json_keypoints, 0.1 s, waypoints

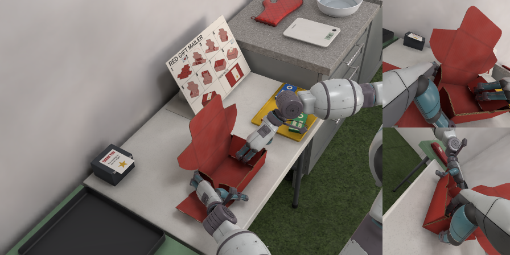R 607 -89 40, 39 2 -92, 20 98 10, 45, tips 20 23 154, 30 89 155, 6 87 154. L 618 84 35, 1 -84 -55, -100 -1 0, 119, tips 20 43 131, 29 -160 132, 6 -150 143. Base. Camera 22 942 1338, 46 -55 -69, -81 -58 -8
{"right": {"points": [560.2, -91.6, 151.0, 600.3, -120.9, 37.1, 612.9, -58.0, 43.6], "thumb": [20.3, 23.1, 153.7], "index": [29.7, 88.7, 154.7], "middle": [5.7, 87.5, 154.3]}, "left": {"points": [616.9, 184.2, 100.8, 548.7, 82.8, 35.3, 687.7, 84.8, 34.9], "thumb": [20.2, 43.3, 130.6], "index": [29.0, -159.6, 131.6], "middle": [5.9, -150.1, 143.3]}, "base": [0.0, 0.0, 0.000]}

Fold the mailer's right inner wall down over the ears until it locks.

{"right": {"points": [560.3, -91.4, 149.9, 601.9, -111.9, 36.5, 611.2, -63.9, 41.9], "thumb": [22.2, 28.7, 152.7], "index": [29.7, 89.6, 154.7], "middle": [5.7, 87.6, 154.4]}, "left": {"points": [616.5, 185.6, 103.1, 547.6, 84.5, 38.0, 686.6, 85.7, 37.3], "thumb": [21.3, 36.8, 135.5], "index": [30.0, -152.9, 135.5], "middle": [6.0, -150.0, 140.2]}, "base": [0.3, 0.3, 0.000]}
